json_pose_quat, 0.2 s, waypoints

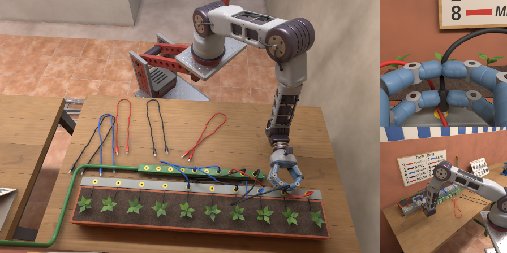R 932 -325 126, 64 -76 1, -76 -64 -1, 0, tips 18 -8 131, 18 6 129, -18 10 129, -18 -11 130. Base. Camera 810 -717 939, -33 36 -87, 72 69 1
{"arm": {"position": [0.932, -0.325, 0.126], "rotation": [0.298, 0.635, -0.299, 0.647], "gripper": 0.000, "thumb": [0.018, -0.008, 0.131], "index": [0.018, 0.006, 0.129], "middle": [-0.018, 0.010, 0.129], "ring": [-0.018, -0.011, 0.130]}, "base": [0.000, 0.000, 0.000]}

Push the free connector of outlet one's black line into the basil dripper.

{"arm": {"position": [0.944, -0.314, 0.126], "thumb": [0.018, 0.012, 0.114], "index": [0.018, -0.021, 0.107], "middle": [-0.018, -0.017, 0.109], "ring": [-0.018, 0.017, 0.108]}}
